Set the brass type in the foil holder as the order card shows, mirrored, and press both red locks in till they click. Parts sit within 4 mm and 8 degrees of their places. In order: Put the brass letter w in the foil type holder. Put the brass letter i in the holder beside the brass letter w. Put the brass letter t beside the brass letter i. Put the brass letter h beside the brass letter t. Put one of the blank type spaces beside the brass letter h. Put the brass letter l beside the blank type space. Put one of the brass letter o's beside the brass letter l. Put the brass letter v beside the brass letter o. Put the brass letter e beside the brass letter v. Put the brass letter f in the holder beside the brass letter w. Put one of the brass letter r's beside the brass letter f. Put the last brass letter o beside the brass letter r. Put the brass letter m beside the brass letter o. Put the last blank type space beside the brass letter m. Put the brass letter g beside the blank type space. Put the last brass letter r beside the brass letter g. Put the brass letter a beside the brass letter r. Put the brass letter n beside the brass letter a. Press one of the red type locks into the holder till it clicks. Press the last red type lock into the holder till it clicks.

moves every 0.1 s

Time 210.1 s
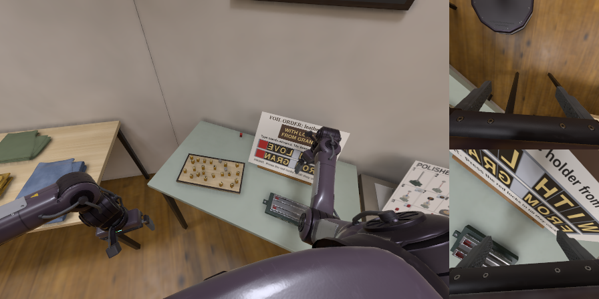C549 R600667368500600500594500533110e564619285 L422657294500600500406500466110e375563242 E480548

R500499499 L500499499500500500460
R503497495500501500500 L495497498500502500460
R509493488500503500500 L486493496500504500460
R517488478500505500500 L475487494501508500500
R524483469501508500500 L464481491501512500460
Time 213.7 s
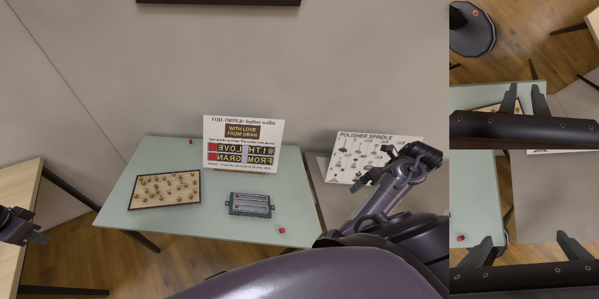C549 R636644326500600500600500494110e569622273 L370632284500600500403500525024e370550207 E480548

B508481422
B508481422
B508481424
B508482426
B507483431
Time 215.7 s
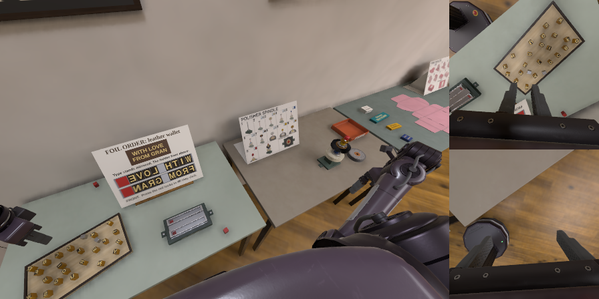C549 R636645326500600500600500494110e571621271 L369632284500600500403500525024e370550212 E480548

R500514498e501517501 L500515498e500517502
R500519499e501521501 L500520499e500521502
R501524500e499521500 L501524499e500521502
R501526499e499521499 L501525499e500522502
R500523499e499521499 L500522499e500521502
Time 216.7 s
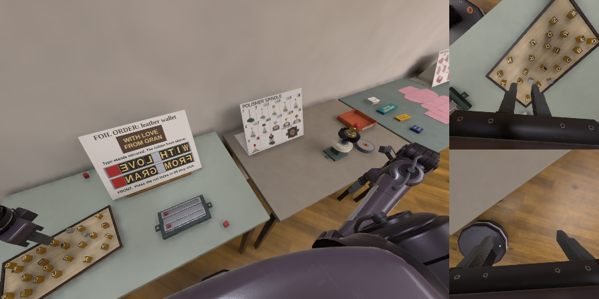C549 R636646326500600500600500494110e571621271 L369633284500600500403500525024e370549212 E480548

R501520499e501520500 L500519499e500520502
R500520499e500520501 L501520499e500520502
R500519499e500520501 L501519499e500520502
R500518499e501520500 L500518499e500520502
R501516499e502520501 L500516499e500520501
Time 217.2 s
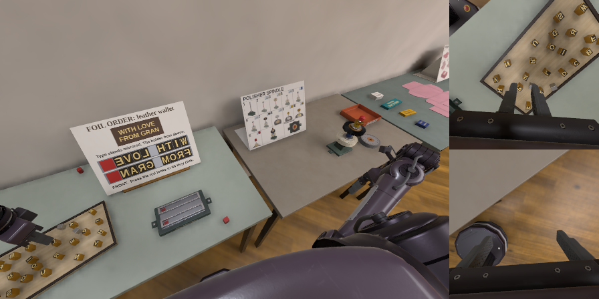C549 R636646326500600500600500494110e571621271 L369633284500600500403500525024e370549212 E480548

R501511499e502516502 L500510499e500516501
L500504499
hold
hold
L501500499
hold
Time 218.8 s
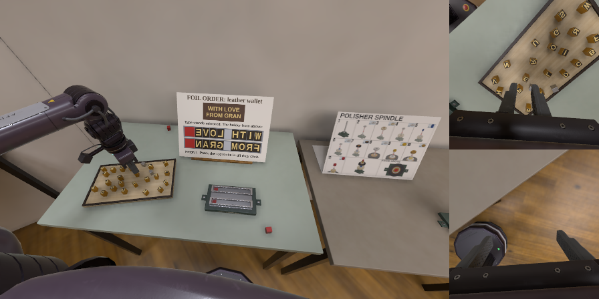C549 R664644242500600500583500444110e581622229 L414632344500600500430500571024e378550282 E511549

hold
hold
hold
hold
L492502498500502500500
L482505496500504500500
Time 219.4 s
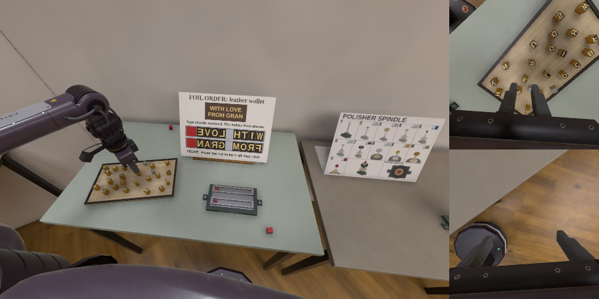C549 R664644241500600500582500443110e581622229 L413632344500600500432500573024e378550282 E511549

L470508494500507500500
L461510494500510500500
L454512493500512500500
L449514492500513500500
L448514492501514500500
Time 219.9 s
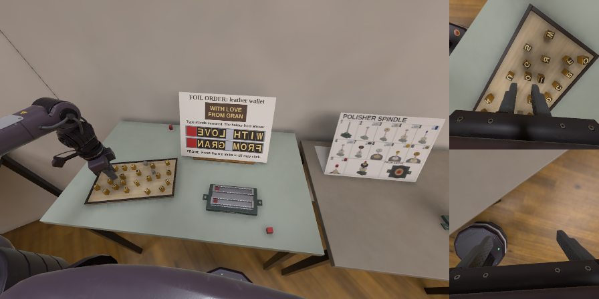C549 R664644241500600500582500443110e581622229 L389639341500600500449500586024e374552273 E511549

L448514492501514500500
L452510493500513501500
L458506493500511501500
L469507494500508500500
L479509496500506500500
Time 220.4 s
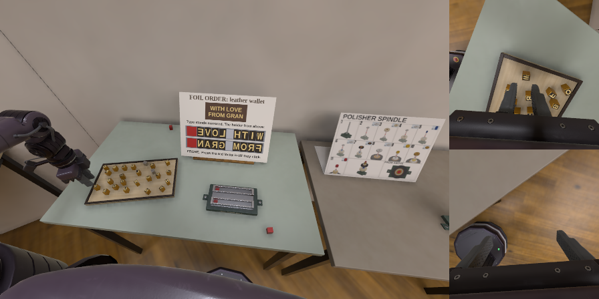C549 R664644241500600500582500443110e581622229 L367645338501600500467501595024e373552268 E511549

L490505498
L498501498
hold
hold
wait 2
L501499500
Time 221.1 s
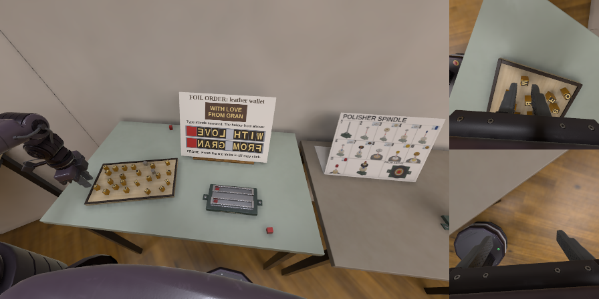C549 R664644241500600500582500443110e581622229 L365646338500600500469500595024e373553269 E511549

hold
hold
hold
L500508499
L500515499501500501500
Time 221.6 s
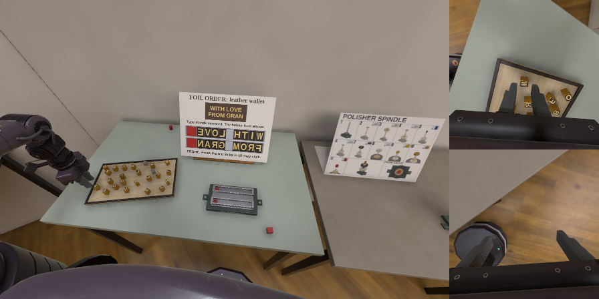C549 R664644241500600500582500443110e581622229 L365649338500600500469500595024e373553269 E511549

L500515499
L500512499
L500512499
L501512499
L501507499
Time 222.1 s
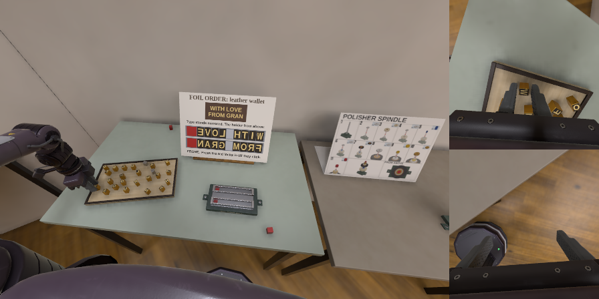C549 R664644241500600500582500443110e581622229 L365656338499600500469499595024e374554271 E511549

hold
L500499499
L500499499500500500476
hold
hold
hold
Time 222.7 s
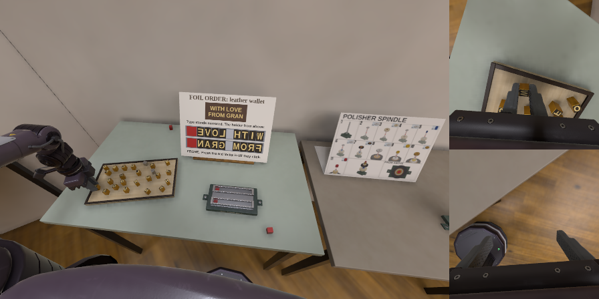C549 R664644241500600500582500443110e581622229 L365656338499600500469499595016e374554272 E511549

hold
hold
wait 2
L501492499
L501485499
L500478499
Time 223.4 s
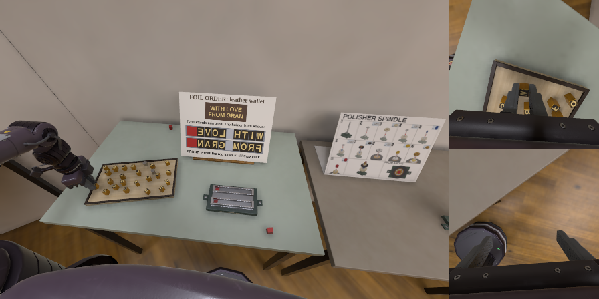C549 R664644241500600500582500443110e581622229 L365652338499600500469499595016e373553270 E511549

L502474499
L510474499500501500500
L520477498500502500500
L534483498500503500500
L547489497500503500500
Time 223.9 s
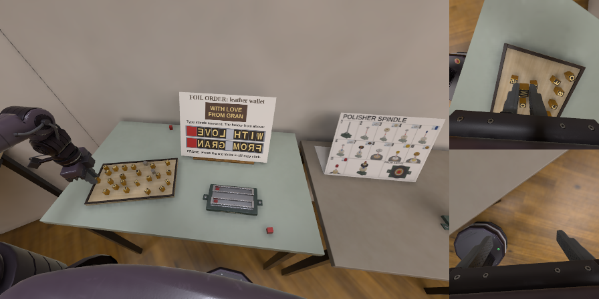C549 R664644241500600500582500443110e581622229 L377641338499600501472499596016e372552267 E511549

L556494497500504500500
L562497496499505499500
L563499496499505499500
L563500497500505500500
Re500501500 L563500496500505500500e510498528
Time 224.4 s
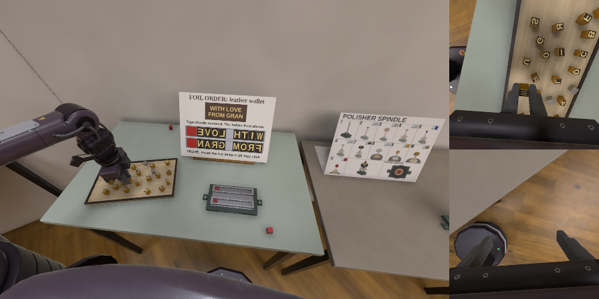C549 R664644241500600500582500443110e581621229 L411640336499600500481500598016e374553273 E511549

L563499496500505499500
L562498497500505499500
L563500496500505500500
L563500497500505500500e527497543
Re500500500 L564500496500505499500e534488544
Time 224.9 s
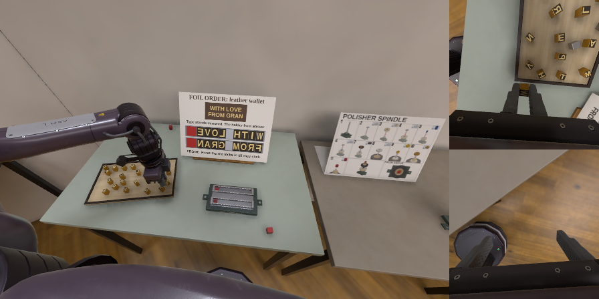C549 R664644241500600500582500443110e581622229 L445640334499600500490500600016e385551293 E511549

L563499496500505499500e540484543
L562498497500505500500e547483542
L562499497500505500500e551488538
L562499496500505499500e553488532
L562499496500505499500e557490527
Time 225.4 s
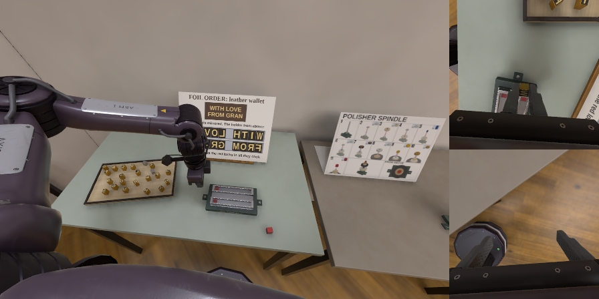C549 R664644241500600500582500443110e580622229 L480639332499600500500500600016e411543315 E511549

L561499496501505499500e560496522
L561500497503505499500e558500516
L561500498505505499500
L557501498506504499500
L549503498506504499500
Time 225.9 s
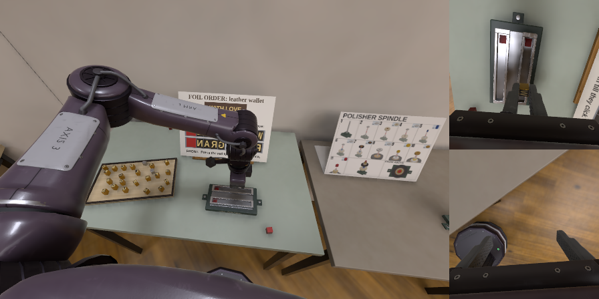C549 R664644241500600500582500443110e580621229 L513640331500600507508493599016e442542323 E511549

L536506499506503499500
L524508500506502499500
L511505500504501499500
hold
hold
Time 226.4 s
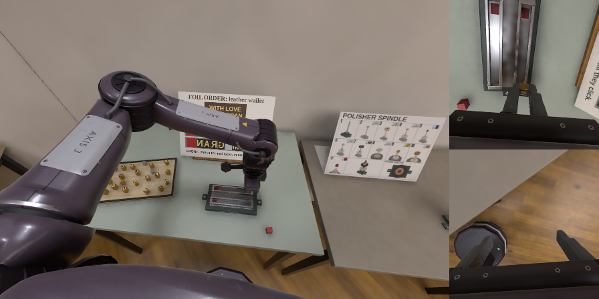C549 R664644241500600500582500443110e580622229 L522643331501599514511486598016e454545322 E511549

hold
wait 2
L498500499
L497500499
hold
hold
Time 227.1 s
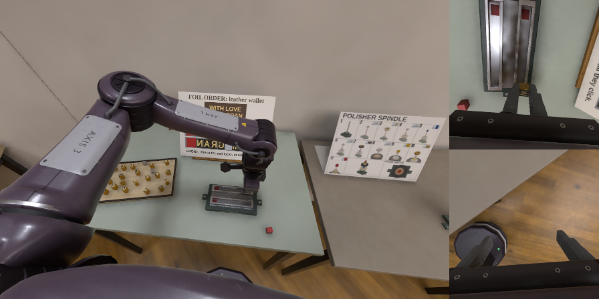C549 R664644241500600500582500443110e580621229 L522643331501599514511486598016e453545322 E511549

hold
L500501498
L501504497
L501508498
L500511499
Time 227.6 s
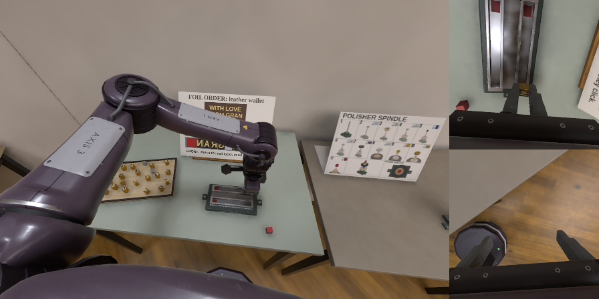C549 R664644241500600500582500443110e580621229 L522646331501599514511486598016e454546322 E511549

L499509499e503504500
L499506499e503502500
Re501500500 L499503497e503500500
L499502496
L500502498497501500500
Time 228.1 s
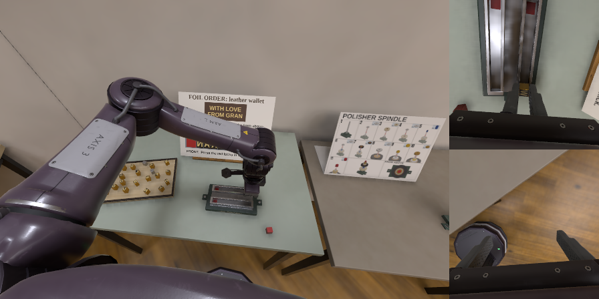C549 R664644241500600500582500443110e580622229 L523649330501599513511486598016e455548322 E511549

L500502499492501501500
L500505500491500501500
L501505501492500500500
L500503500495500500500
hold
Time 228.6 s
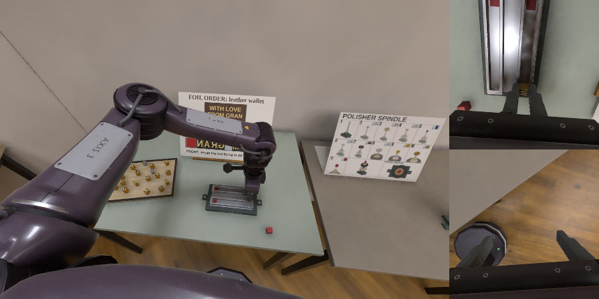C549 R664644241500600500582500443110e580622229 L523651330500600500512500599016e457550322 E511549

hold
L499499499500500500510
L499499499500500500508
hold
hold
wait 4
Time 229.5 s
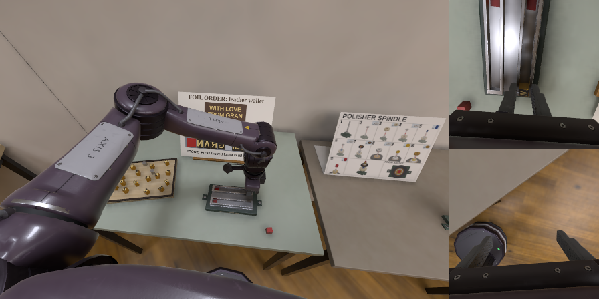C549 R664644241500600500582500443110e580622229 L523651330500600500512500599024e457550322 E511549

L499498500
L499489500
L497480499
L489481500500502500500
L479487502500504500500
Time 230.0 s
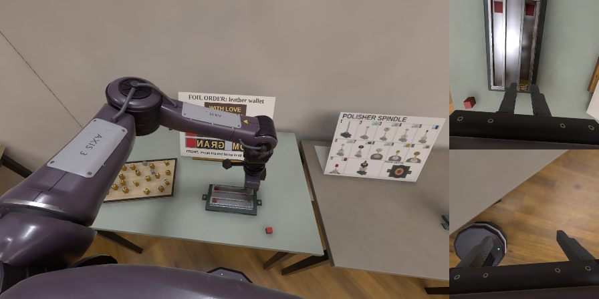C549 R664644241500600500582500443110e580622229 L521645331500600500513500599024e454547322 E511549

L467492504500507500500
L455494506500509500500e463489500
L445497507500511500500e455488497
L440499508500512500500
L439500508500512500500
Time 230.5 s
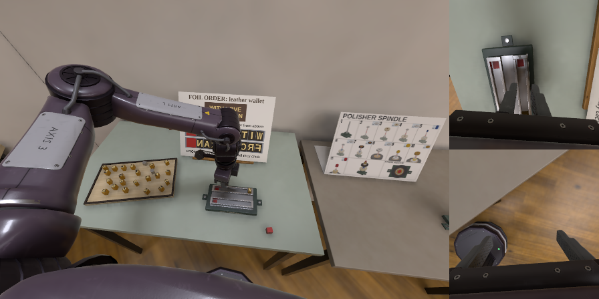C549 R664644241500600500582500443110e580622229 L497642335500600501530499595024e431541321 E511549

L439499508500512500500
L440499508500513500500e456494483
L440500508500513501500e458493480
L439500508500512501500e459495477
L439500508500512500500e460501474
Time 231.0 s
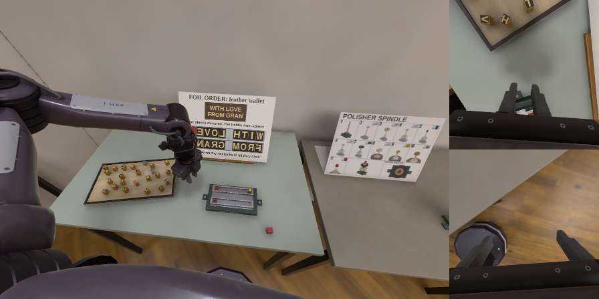C549 R664644241500600500582501443110e581621229 L464643340500600501552500585024e405539311 E511549

L439499508500512500500e461508472
L438500508500512501500e466510472
L439500508500513501500
L440500508500513500500e474510472
L440500508500512500500e479511475
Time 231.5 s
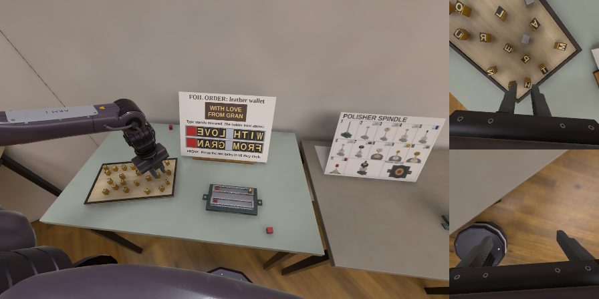C549 R664644241500600500582500443110e581621229 L431642345500600500571499571024e386543294 E511549

L439500508500512501500
L439500508500513501500
L441500508500513500500
L445502508500511500500
L452505507500510501500
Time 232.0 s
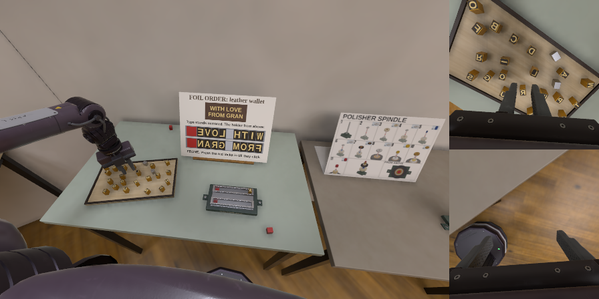C549 R664644241500600500582500443110e581622229 L399644350500600500585500553024e379547284 E511549

L464510504500508501500
L476513503501505501500
L488509501
L497502500501501500500
hold
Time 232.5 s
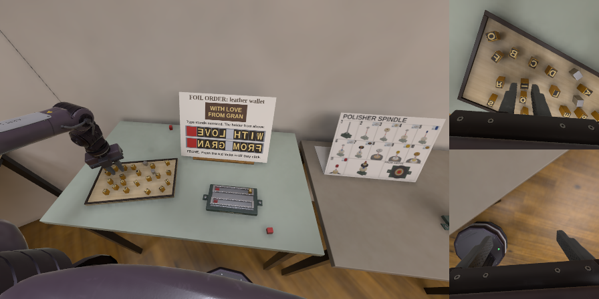C549 R664644241500600500582500443110e581622229 L387648352500600500589500546024e379548284 E511549

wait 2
L500499499
L501499499
hold
L501499498
hold
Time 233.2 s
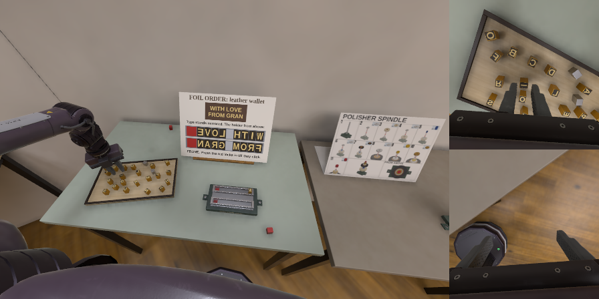C549 R664644241500600500582500443110e581622229 L387648352500600501589500545024e379548284 E511549

hold
hold
L500508499499500500500
L500517499e504509509
L501518499e504512506
L500514499e502507505
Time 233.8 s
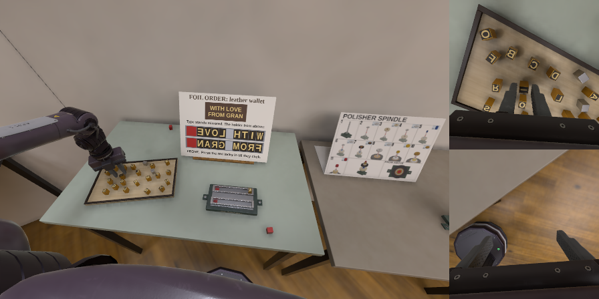C549 R664644241500600500582500443110e581621229 L387654352500600499589501545024e380551286 E511549

L500507499
hold
hold
L500499499500500500476
hold
hold
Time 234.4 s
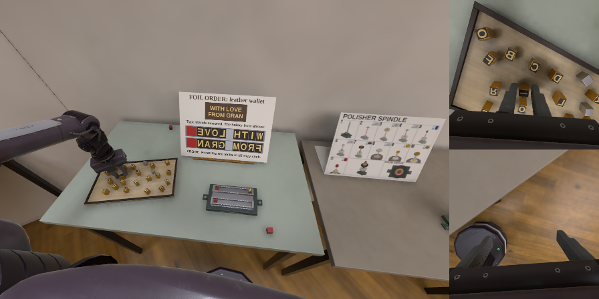C549 R664644241500600500582500443110e581621229 L387656352500600500589500545024e381551287 E511549

hold
hold
hold
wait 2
L500492499
L500485499
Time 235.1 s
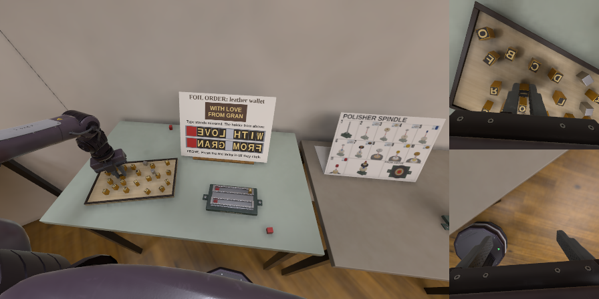C549 R664644241500600500582500443110e581622229 L387655352500600500589500545016e380551286 E511549

L500478500
L502474499
L510476497500498500500
L521480496500495500500
L535485494500492500500
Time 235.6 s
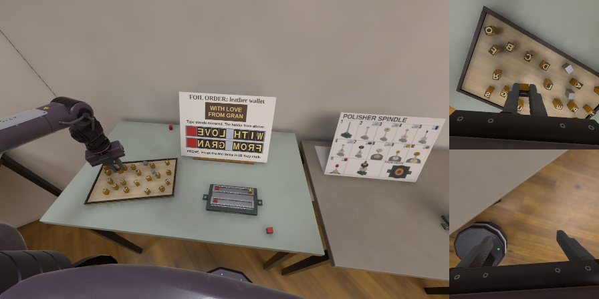C549 R664644241500600500582500443110e581622229 L392643351500600500587500549016e379549283 E511549

L547490492500490500500
L557495489499489500500
L562498489500487500500e511496518
L564499489500486500500e513494522
L564499489500486500500e517496526
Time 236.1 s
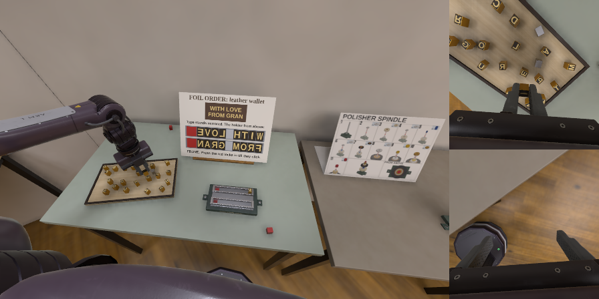C549 R664645241500600500582500443110e581622229 L423641346499600500574501567016e382548290 E511549

L564500488500486499500e522498529
L564499489500486499500e528497532
L564499489500486500500
L564499489500486500500
L564499488500486499500e541496532
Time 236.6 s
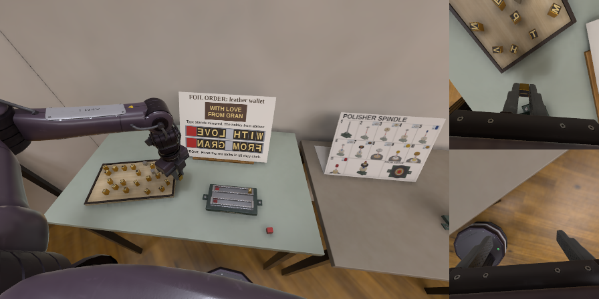C549 R664644241500600500582500443110e581621229 L458640340499600500554501584016e398547307 E511549

L563499488500486499500e546491530
L563498489501486499500e552488527
L563499489501486500500e557495524
L563499491503486499500e556503519
L562500490505487498500e553506514
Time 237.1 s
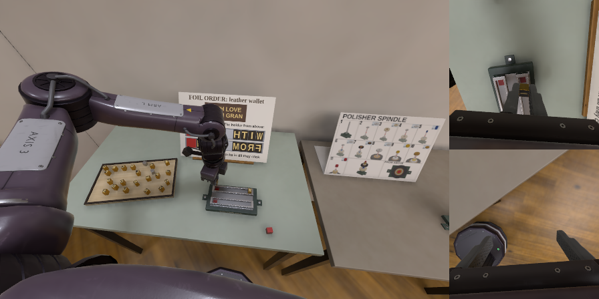C549 R664645241500600500582500443110e580622229 L494641334499600502530498595016e426544321 E511549

Re501501500 L557501491506488498500e551507509
L550503492506489498500e549507504
Re502502501 L538506494506491498500
L525507497506494498500
L511505498
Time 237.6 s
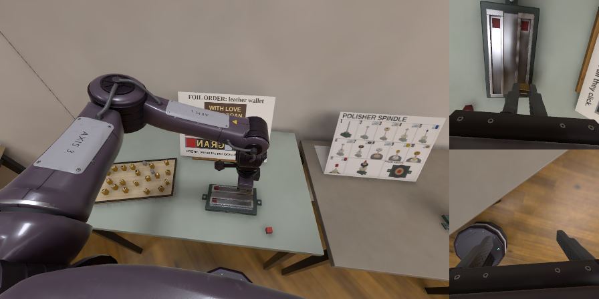C549 R664644241500600500582500443110e580622229 L518643331501599513512487598016e449547323 E511549

L502502499
hold
hold
hold
hold
L498499499
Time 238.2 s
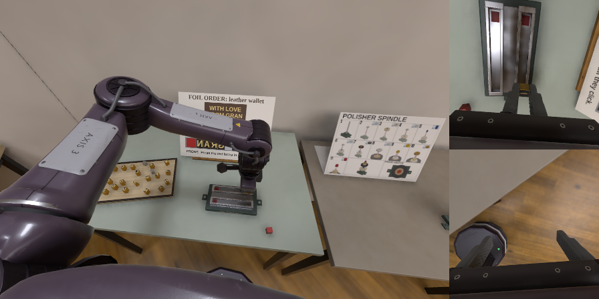C549 R664644241500600500582500443110e580622229 L519644331501599514512486598016e450547323 E511549

L497499499
hold
hold
hold
L499507499
L499513499
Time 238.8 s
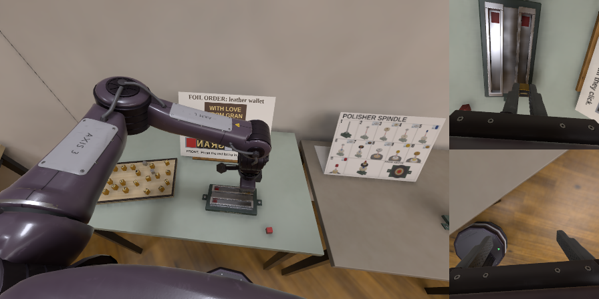C549 R664644241500600500582500443110e580622229 L519645331501599514512486598016e450548323 E511549

L499511499501499499500
L499506499
L499503497500500500500
L499502496
L500502498496500500500
